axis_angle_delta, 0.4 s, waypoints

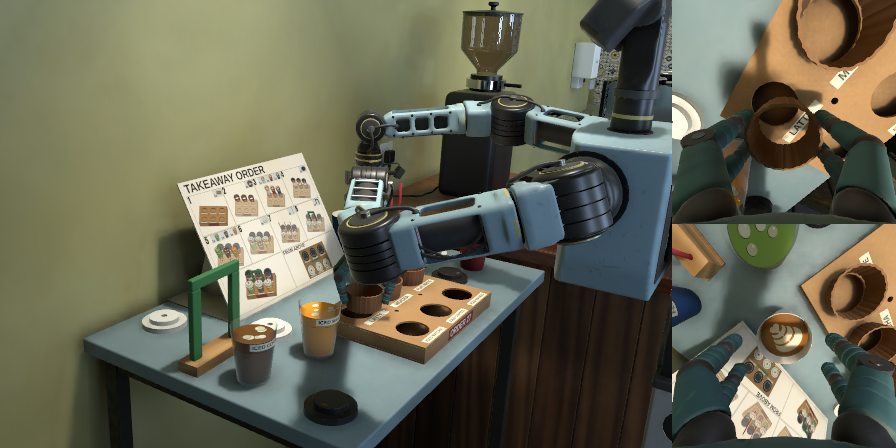R 617 -150 144, 1 0 -100, -82 57 0, 86, tips 19 -51 131, 19 51 131, -19 51 131, -19 -51 131. L 476 81 79, -2 0 -100, -82 -58 1, 61, tips 19 39 131, 19 -39 131, -19 -40 131, -19 39 131. Base. Camera -150 1172 612, 51 -80 -30, -84 -55 4

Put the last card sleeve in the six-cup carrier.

right position: 0.0 0.0 0.0; rotation: 0.87 0.44 -0.22 0.1; gripper: 8.7; thumb: 0.0 0.0 0.0; index: 0.0 0.1 0.0; middle: 0.0 0.1 0.0; ring: 0.0 -0.1 0.0
left position: 1.8 -0.7 -0.7; rotation: -0.08 -1.00 0.00 0.9; gripper: 5.7; thumb: 0.0 -0.2 0.0; index: 0.0 0.3 -0.1; middle: 0.0 0.5 0.0; ring: 0.0 -0.4 -0.1
base: 0.0 0.0 0.0
